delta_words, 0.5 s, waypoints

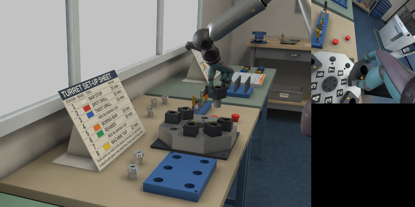R 255 368 1512, 0 100 0, 77 0 63, 50, tips 16 13 125, 23 77 125, 6 77 126, -10 42 56, -22 42 51. Base. Camera 590, 1 27 96, 100 -2 0

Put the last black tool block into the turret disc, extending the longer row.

R right 28 down 66 away 49 cw 14 close 15t502537490i499481496m500481494r500500500l501500500
